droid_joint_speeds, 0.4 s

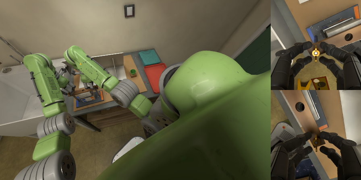R joints -10 10 84 11 131 134 -172, 572 -107 164, 0 0 -100, 68 -74 0, 15, tips 18 -16 146, 18 16 146, -18 16 147, -18 -16 147. L joints -16 50 8 59 114 155 170, 641 36 164, 0 0 -100, -77 -64 0, 15, tips 18 15 146, 18 -16 147, -18 -16 146, -18 15 146. Torso joints 701. Base. Camera 86 -48 734, 39 -37 -84, -68 -73 0

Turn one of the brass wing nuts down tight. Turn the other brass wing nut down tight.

[-0.01, -0.02, 0.02, 0.00, -0.01, -0.01, -0.03, 0.95, 0.000, 0.009, 0.000, 0.000, -0.011, 0.000, 0.000, -0.011, 0.000, 0.000, 0.015, 0.000, 0.01, -0.02, 0.02, 0.01, -0.02, 0.02, -0.02, 0.95, 0.000, -0.010, 0.000, 0.000, 0.014, 0.000, 0.000, 0.011, 0.000, 0.000, -0.010, 0.000, 0.000, 0.000, 0.000, 0.000]
